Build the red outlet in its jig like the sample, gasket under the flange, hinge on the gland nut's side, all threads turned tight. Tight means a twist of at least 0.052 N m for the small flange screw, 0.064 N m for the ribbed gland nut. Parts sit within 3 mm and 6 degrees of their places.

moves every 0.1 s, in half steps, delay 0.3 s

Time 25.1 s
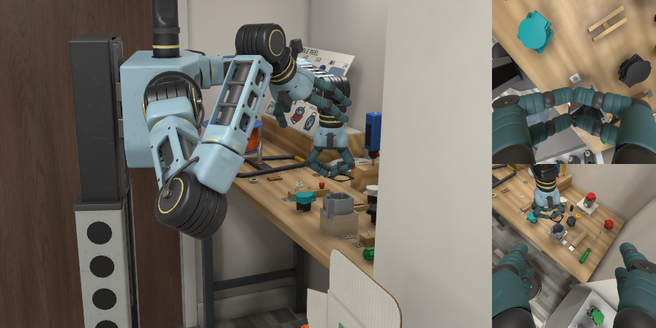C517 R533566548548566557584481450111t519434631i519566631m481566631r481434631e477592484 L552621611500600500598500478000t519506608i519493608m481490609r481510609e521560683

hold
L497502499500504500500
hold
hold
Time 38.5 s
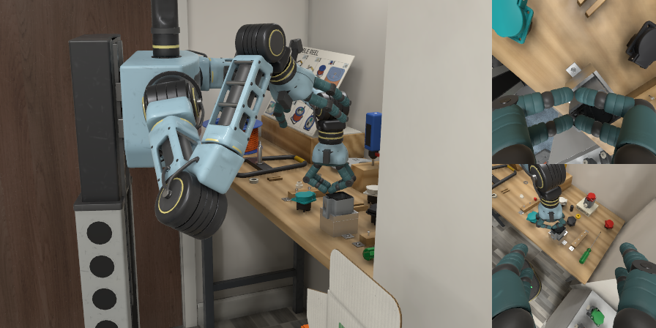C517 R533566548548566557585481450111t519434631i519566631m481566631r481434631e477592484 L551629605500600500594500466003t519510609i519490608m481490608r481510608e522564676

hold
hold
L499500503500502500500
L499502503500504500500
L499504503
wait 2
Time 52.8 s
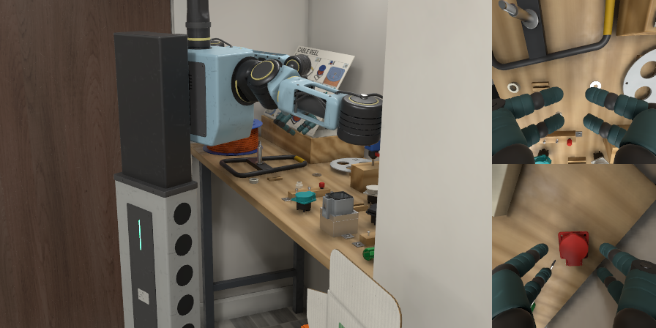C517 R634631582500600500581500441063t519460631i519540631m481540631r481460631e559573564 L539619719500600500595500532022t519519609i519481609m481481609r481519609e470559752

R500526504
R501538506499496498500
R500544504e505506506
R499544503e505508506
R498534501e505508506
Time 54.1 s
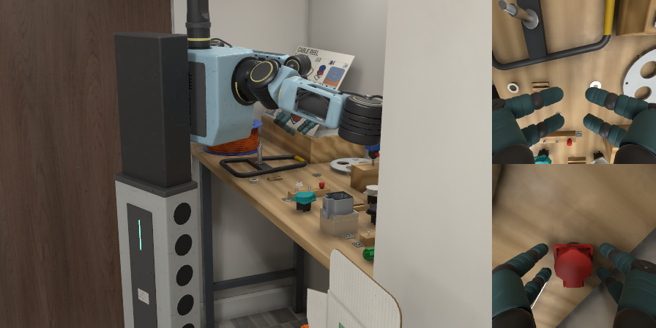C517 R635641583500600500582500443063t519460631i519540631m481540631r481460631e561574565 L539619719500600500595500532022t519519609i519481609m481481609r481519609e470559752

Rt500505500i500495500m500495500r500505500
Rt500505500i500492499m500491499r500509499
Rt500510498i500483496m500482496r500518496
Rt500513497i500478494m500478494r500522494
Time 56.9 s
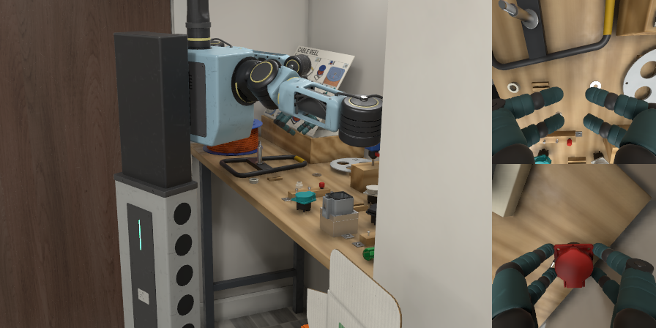C517 R635626583500600500582499443045t519469631i519530631m481531631r481469631e560574564 L539619719500600500595500532022t519519609i519481609m481481609r481519609e470559752

R497492499 L497492499
R497480499e503478501 L497482499e502484499
R498464501e503462501 L497466499e502468499
R496448502e503450501 L496450502e502454499
R496438500e504446503 L496438502e502446499
R496434500e504442503 L496434502e502442499
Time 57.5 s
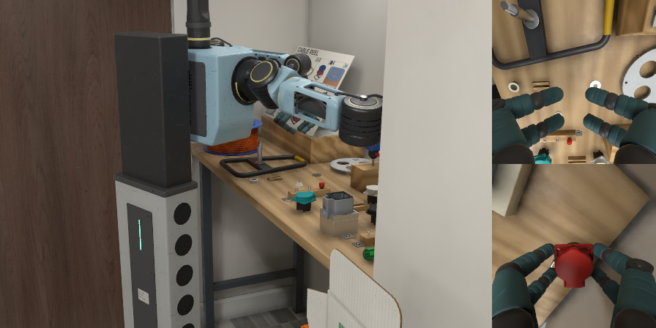C517 R635624583500600500582500442045t519469631i519530631m481531631r481469631e560573564 L539618719500600500595500532022t519519609i519481609m481481609r481519609e470559752

R496432500e504438503 L497434499e504438498
R496432500e504434503 L497434499e504436498
R496434500e503434501 L497436499e504436498
R497436499e503436501 L497436499e504438498
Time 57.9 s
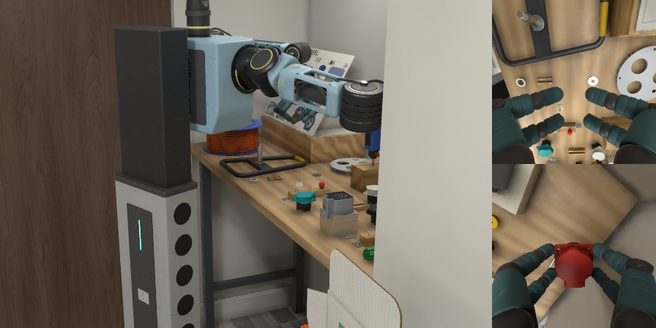C517 R635615583501600500582499443045t519469631i519530631m481531631r481469631e560566564 L539609720500600500595500532022t519519609i519481609m481481609r481519609e470551753

R497440499e504440503 L497442499e504444498
R497440499e504440503 L497442499e504444498
R496438500e504438503 L496440500e502442499
R496436500t500506499r500512498e503434501 L496438502e502438499
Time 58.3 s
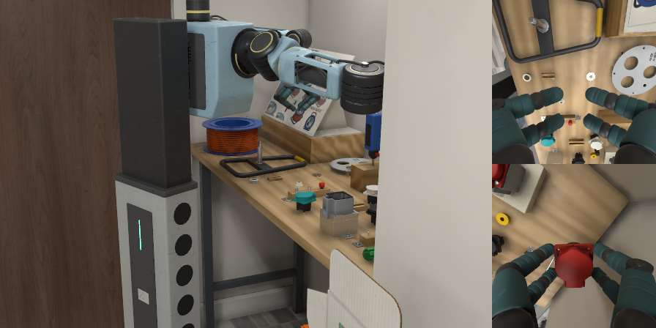C517 R635606583500600500582499443045t519469631i519530631m481531631r481469631e560556564 L539599719500600500595500532022t519519609i519481609m481481609r481519609e470541752

R496438500e503436501 L496440502e502440499
R496440500e503438501 L496440500e504440498
R496442500e504440503 L497442499e504444498
R496444502e504438503 L497444499e504442498
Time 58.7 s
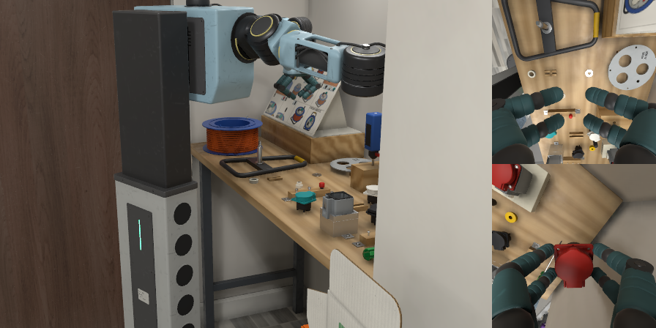C517 R635596583500600500582500442045t519469631i519530631m481531631r481469631e560547564 L539590719500600500595500532022t519519609i519481609m481481609r481519609e470533752

R496450500e504438503 L497452499e504446498
R496462500e503450501 L496464500e504458498
R497476499 L496478500
hold
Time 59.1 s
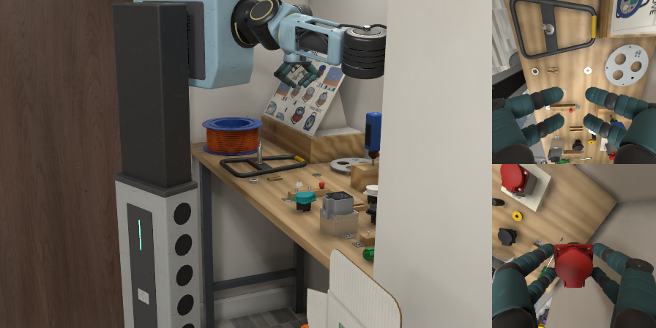C517 R635588583500600500582500443045t519469631i519530631m481531631r481469631e560538564 L539581719500600500595500532022t519519609i519481609m481481609r481519609e470523752

hold
hold
hold
hold
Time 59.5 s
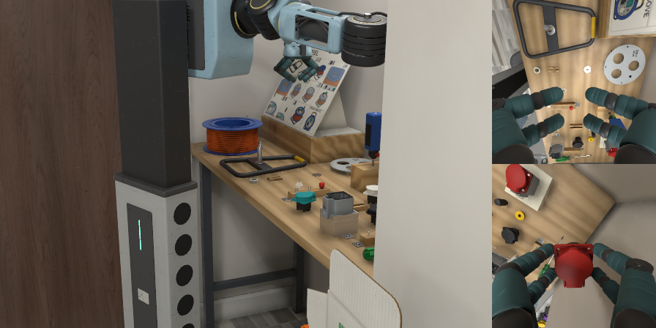C517 R635585583500600500582500442045t519469631i519530631m481531631r481469631e560532564 L539578719500600500595500532022t519519609i519481609m481481609r481519609e470518753

B497504500
B489513499
B478525498
R485490501 B469536497
L482494500 B464543496
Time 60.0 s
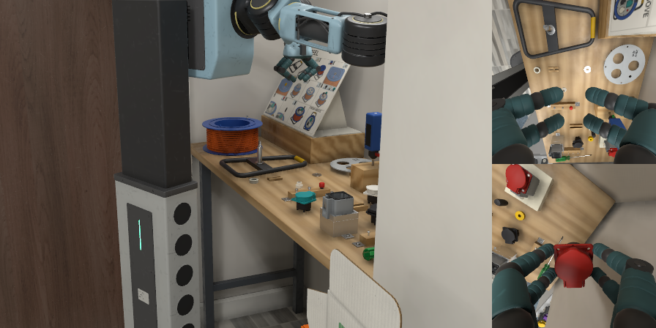C517 R635585583500600500582500443045t519469631i519530631m481531631r481469631e559532564 L539578719500600500595500532022t519519609i519481609m481481609r481519609e469518753

B464544496
B467539497
B475530498
R511508499501500502500 B485518498
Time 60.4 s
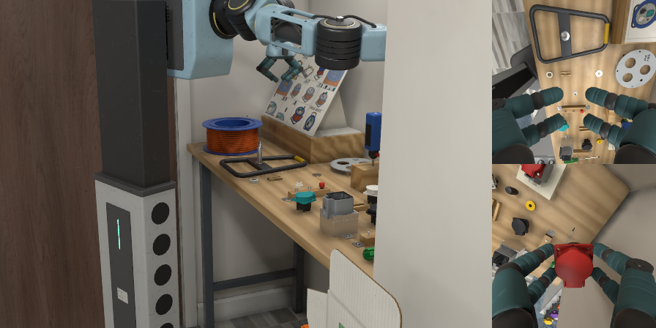C517 R621585583500600500581500442045t519469631i519530631m481531631r481469631e541533564 L526578720499600500595500532022t519519609i519481609m481481609r481519609e452518754

hold
R508504498
hold
hold
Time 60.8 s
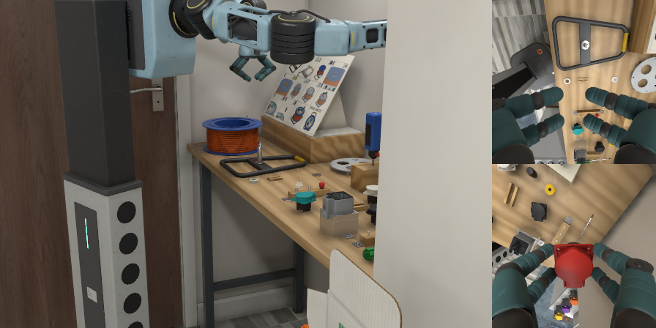C517 R598583583501600500581499441045t519469631i519530631m481531631r481469631e525532566 L504577721500600500595500531022t519519609i519481609m481481609r481519609e438518755

hold
hold
hold
hold
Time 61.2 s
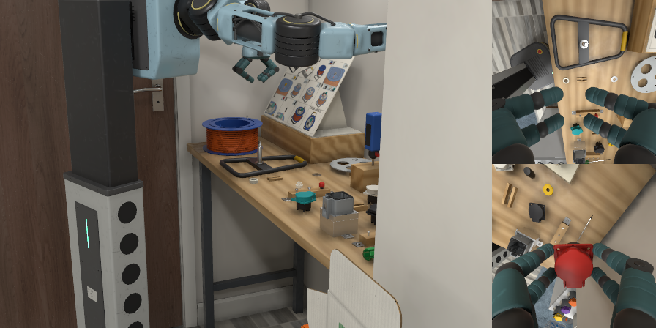C517 R601585583500600500581500441045t519469631i519530631m481531631r481469631e525532565 L507578721499600500595501531022t519519609i519481609m481481609r481519609e438518755

hold
hold
hold
hold
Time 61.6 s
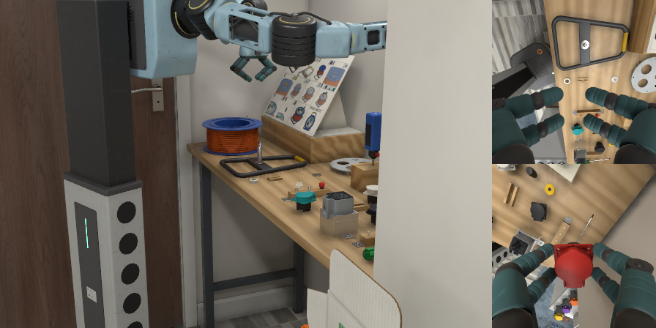C517 R599584583500600500581500441045t519469631i519530631m481531631r481469631e524532565 L506578721500600500595500531022t519519609i519481609m481481609r481519609e437518755

R484498504500504500500
R471502510500510500500
R443508520500520500500
R419514530500530500500
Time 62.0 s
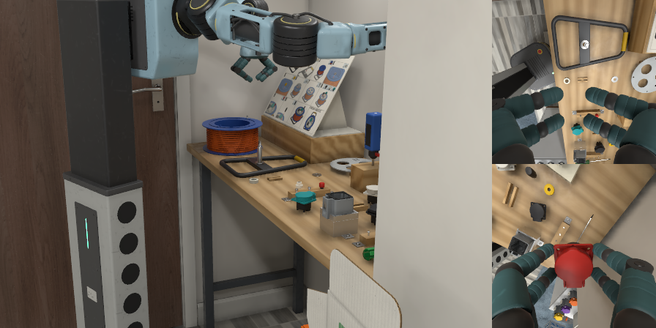C517 R599584583500600500581500441045t519469631i519530631m481531631r481469631e524532565 L506578721500600500595500531022t519519609i519481609m481481609r481519609e437518755

R394524538500538500500
R380534543500542500500
R377548544500542500500
R377560544502542499500
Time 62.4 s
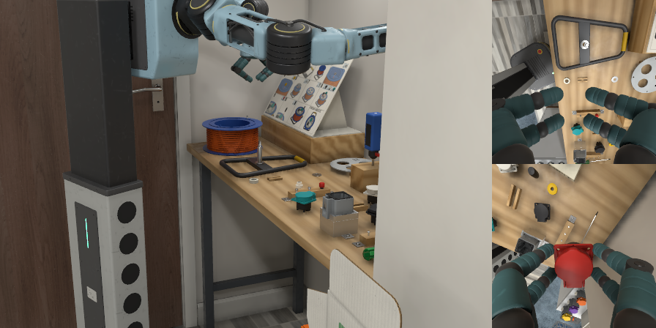C517 R593585585500600500576500435045t519469631i519530631m481531631r481469631e520537563 L506578721500600500595500531022t519519609i519481609m481481609r481519609e437518755

R382574542503540501500
R388584541503538501500
R400588537501534502500
R413586533501530502500
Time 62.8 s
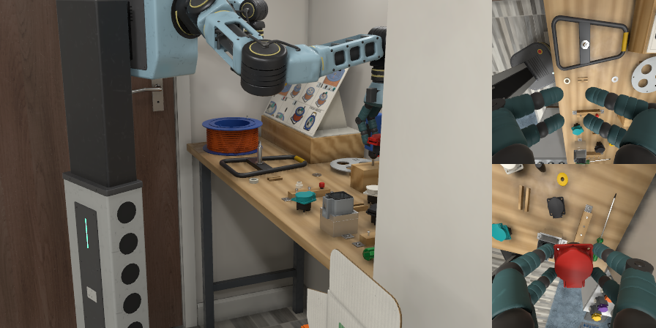C517 R576592592501600499560499420045t519469631i519530631m481531631r481469631e507546558 L506578721500600500595500531022t519519609i519481609m481481609r481519609e437518755

R434570524501524502500
R453552517502518499500
R471530510
hold
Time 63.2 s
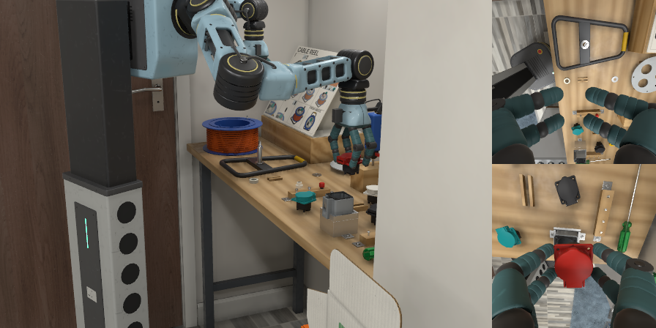C517 R560605597501600499544499410045t519469631i519530631m481531631r481469631e495552557 L506578721500600500595500531022t519519609i519481609m481481609r481519609e437518755

Rt500507499m500487497r500513497
hold
hold
hold
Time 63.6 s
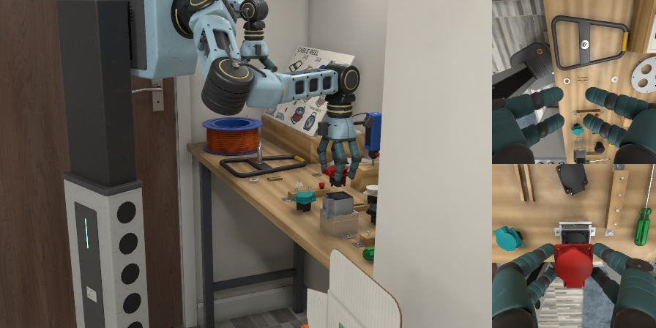C517 R554612599501600500537499407045t519469631i519530631m481531631r481469631e490554557 L506578721500600500595500531022t519519609i519481609m481481609r481519609e437518755

hold
R503504496
R507512496499502498500e502514508
R507522496e497522513
R504528498e494526514
R502528499501500497500e495520512
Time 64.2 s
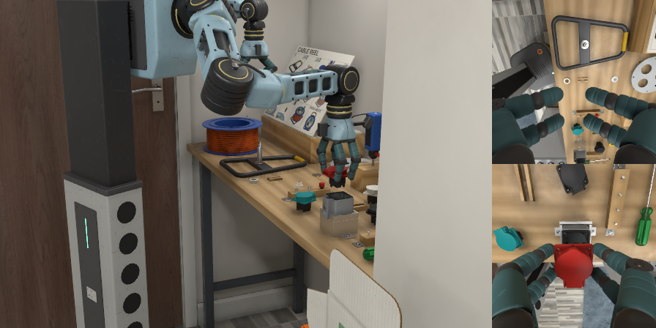C517 R555613599501600500536500407045t519469631i519530631m481530631r481469631e490554557 L506578721500600500595500531022t519519609i519481609m481481609r481519609e437518755

R500522500e497514508
R497516499
R497512499
hold
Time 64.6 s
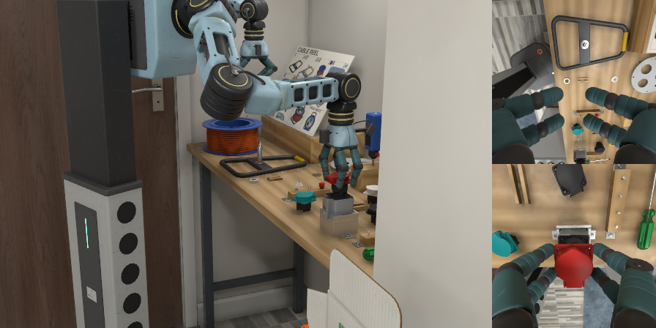C517 R556617599502600500536499407045t519469631i519530631m481530631r481469631e490557559 L506578721500600500595500531022t519519609i519481609m481481609r481519609e437518755

hold
hold
hold
R496502500
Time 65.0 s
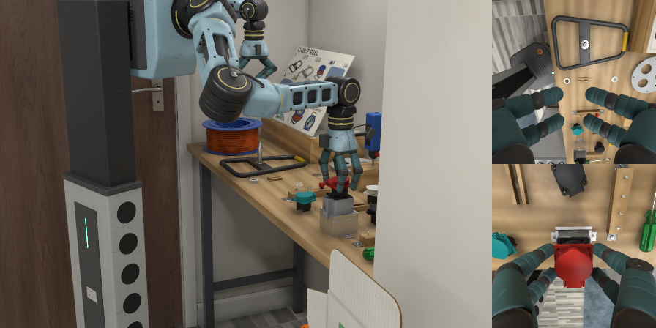C517 R556619599502600500536499407045t519469631i519530631m481530631r481469631e489558559 L506578721500600500595500531022t519519609i519481609m481481609r481519609e437518755

R496506500
R496514500
R497520499
R497522499
R497522499
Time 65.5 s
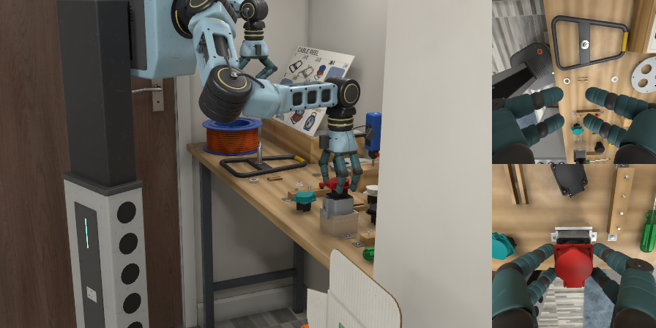C517 R556620599502600500536499407045t519469631i519530631m481530631r481469631e489559559 L506578721500600500595500531022t519519609i519481609m481481609r481519609e437518755

R497516499
R498512501
hold
hold
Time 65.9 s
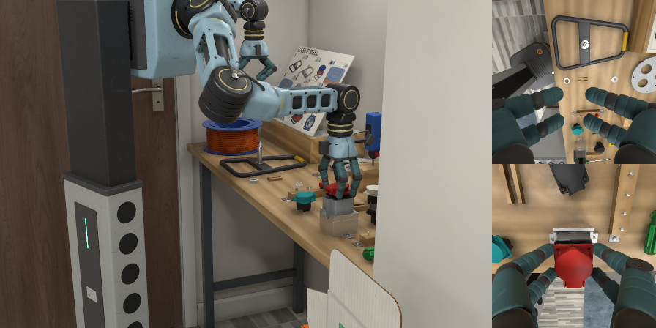C517 R556623599502600500536499407045t519469631i519530631m481530631r481469631e489559560 L506578721500600500595500531022t519519609i519481609m481481609r481519609e437518755

hold
R497500499i500487497m500486497
R497498499
R497494499
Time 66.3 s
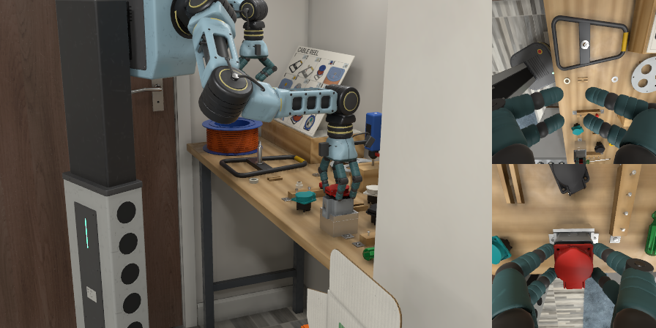C517 R556624599502600500536499407045t519469631i519530631m481530631r481469631e489559560 L506578721500600500595500531022t519519609i519481609m481481609r481519609e437518755

R498494501
R500494500
hold
hold
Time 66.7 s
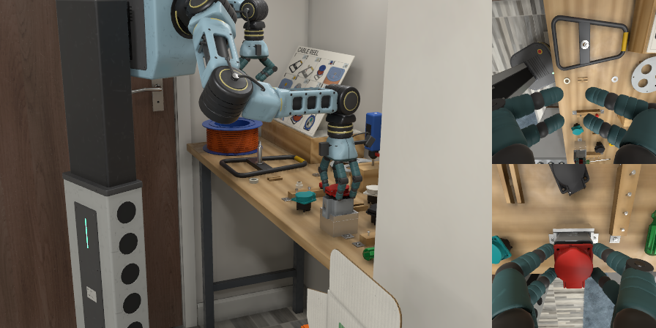C517 R556624599502600500536499407045t519469631i519530631m481530631r481469631e489559560 L506578721500600500595500531022t519519609i519481609m481481609r481519609e438518755

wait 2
R496498500500502500500
R496500500
R496502500501502497500
R497504499
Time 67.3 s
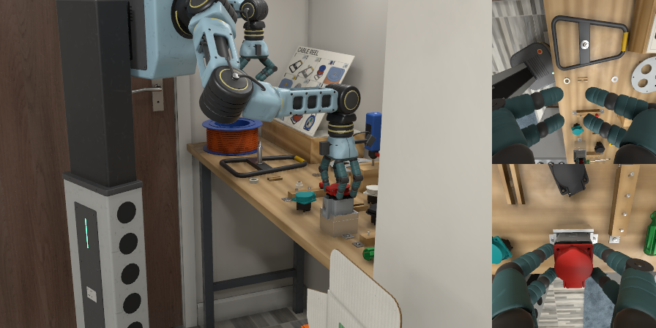C517 R556623599503600500536499407045t519469631i519530631m481530631r481469631e489559560 L506578721500600500595500531022t519519609i519481609m481481609r481519609e437518755

R497506499
hold
R497504499
hold
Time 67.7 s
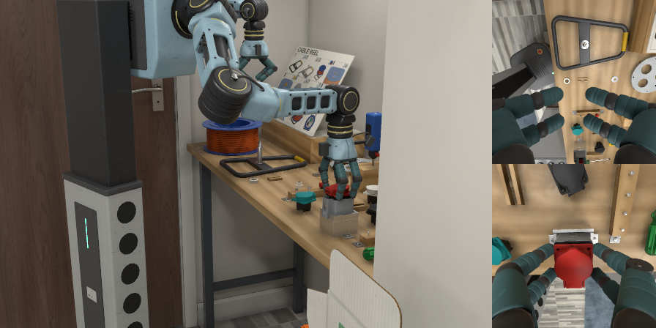C517 R556624599503600501535499406045t519469631i519530631m481530631r481469631e489559560 L506578721500600500595500531022t519519609i519481609m481481609r481519609e437518755

hold
hold
hold
hold
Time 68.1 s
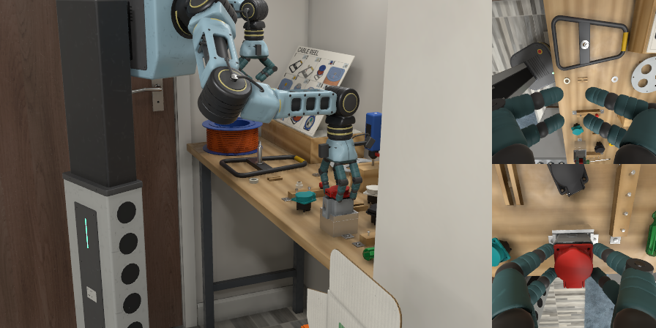C517 R556625599504600501535499406045t519469631i519530631m481530631r481469631e489559560 L506578721500600500595500531022t519519609i519481609m481481609r481519609e437518755

R498498501
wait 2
Rt500504499i500493499m500493499r500507499
Rt500499500i500500501m500501500r500500499
Rt500498500i500502500m500502500r500498500
Rt500496500i500504500m500504500r500496500
Rt500492500i500509499m500508500r500492500
Rm500508500r500492500
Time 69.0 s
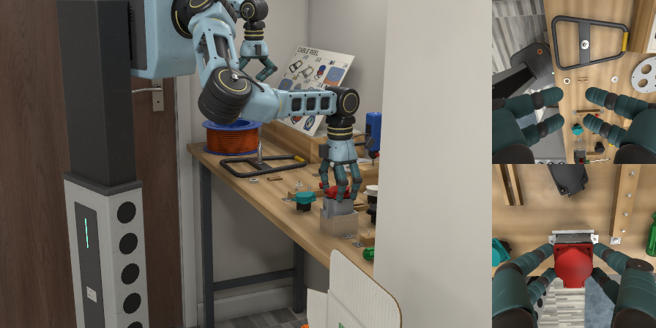C517 R556625599503600501535499406047t519468631i519531631m481531631r481468631e489559560 L506578721500600500595500531022t519519609i519481609m481481609r481519609e437518755

Rt500496500i500506500m500506500r500495500
hold
hold
hold
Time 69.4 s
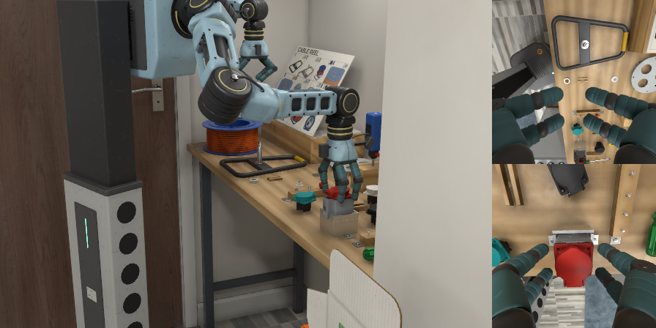C517 R556625599504600501535499406062t519460631i519538631m481538631r481461631e489559560 L506578721500600500595500531022t519519609i519481609m481481609r481519609e437518755

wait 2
R498492501
R498482501
R496464502
R496450500499500503500
R496448500499498503500
R496454500
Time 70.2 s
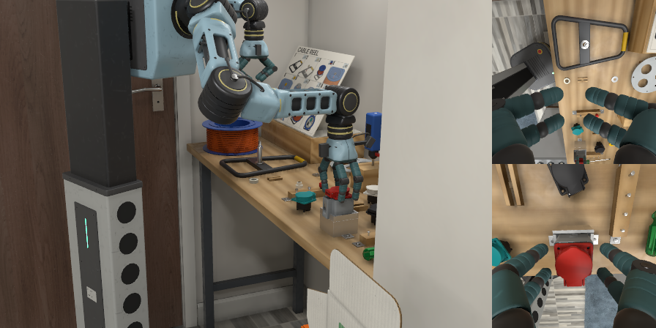C517 R556624599504600501535499406064t519460631i519540631m481540631r481460631e489559560 L506578721500600500595500531022t519519609i519481609m481481609r481519609e437518755

R497470499
hold
hold
hold
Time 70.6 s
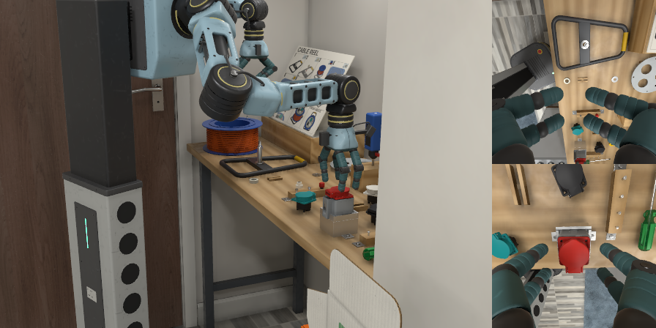C517 R556618599503600500535499406064t519460631i519540631m481540631r481460631e489558559 L506578721500600500595500531022t519519609i519481609m481481609r481519609e437518755

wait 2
Rt500496501i500504501m500504501r500496501
Rt500487502i500512502m500513502r500487502
Rt500481501i500520501m500521501r500479501
Rt500481499i500522499m500522499r500478499
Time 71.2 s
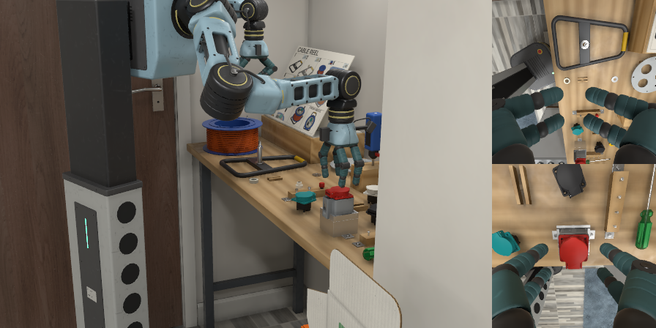C517 R556615599502600500536499407064t519460631i519540631m481540631r481460631e489557559 L506578721500600500595500531022t519519609i519481609m481481609r481519609e437518755

Rt500485498r500484498
hold
hold
Rt500499500r500498500
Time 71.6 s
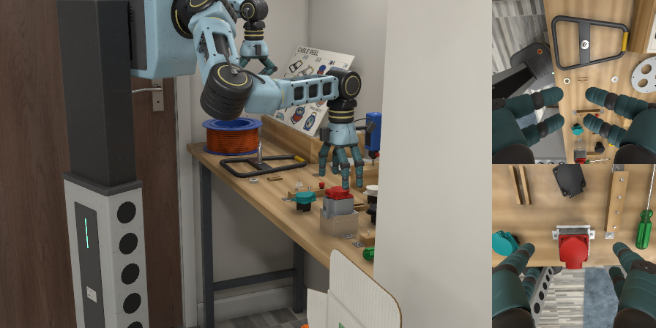C517 R556615599502600500536499407104t519440632i519560632m481560632r481440632e489557559 L506578721500600500595500531022t519519609i519481609m481481609r481519609e437518755

R498496501t500506500i500494500m500494500r500507500
R499492498500506500500t500513500i500488500m500488500r500513500
R502486495500514500500t500512500i500488500m500488500
R511476486500530500500t500512500i500489500m500488500r500511500
R520470474500544500500t500512499i500489500m500489500r500512500e507512510
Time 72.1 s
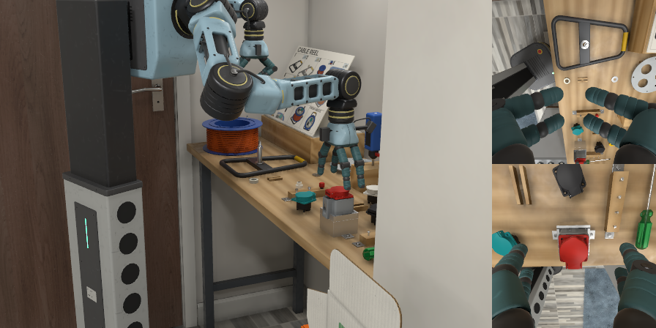C517 R556615599502600500536499407111t519435631i519565631m481564631r481435631e489557559 L506578721500600500595500531022t519519609i519481609m481481609r481519609e437518755

R532472457499556503500t500512494i500489497m500488495r500512495e515514512
R544484442499564503500t500513488i500489493m500489490r500512490
R554508430501568502500t500516483i500487486m500485484r500516483
R560532425500570500500t500514485i500485483m500485484r500514484
